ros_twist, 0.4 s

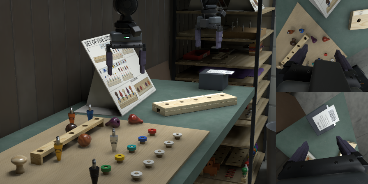R 359 -330 202, 0 0 -100, -96 27 0, 94. L 439 299 189, 0 0 -100, -79 -61 0, 94. Base. Camera -185 1489 439, 43 -87 -23, -90 -44 -1

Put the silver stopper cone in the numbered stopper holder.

right_twist: {linear: {x: 0.000, y: 0.000, z: 0.000}, angular: {x: 0.00, y: 0.00, z: 0.00}}
right_gripper: {position: 0.094}
left_twist: {linear: {x: -0.050, y: 0.136, z: -0.006}, angular: {x: 0.00, y: 0.00, z: 0.00}}
left_gripper: {position: 0.054}
cmd_vel: {linear: {x: 0.000, y: 0.000}, angular: {z: 0.000}}
